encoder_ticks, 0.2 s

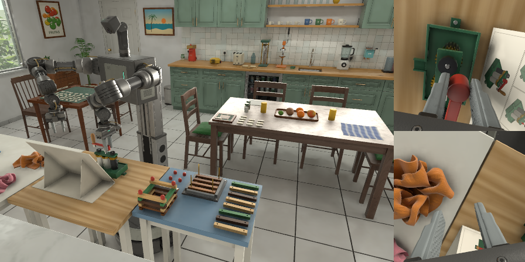R joints 96 38 -117 121 -68 -7 116, 431 -259 203, 0 0 -100, -82 57 0, 41. L joints 91 18 -116 130 -70 -15 122, 361 156 182, 1 1 -100, 97 23 1, 27. Torso joints 914. Base. Camera 1134 1396 880, -73 -56 -40, -61 79 -1
3145,2475,717,3425,1279,1968,3366,41,3088,2257,726,3526,1255,1876,3432,27,914,0,0,2048

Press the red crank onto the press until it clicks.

3148,2473,719,3428,1276,1970,3372,41,3091,2192,727,3508,1271,1886,3529,0,912,0,0,2048
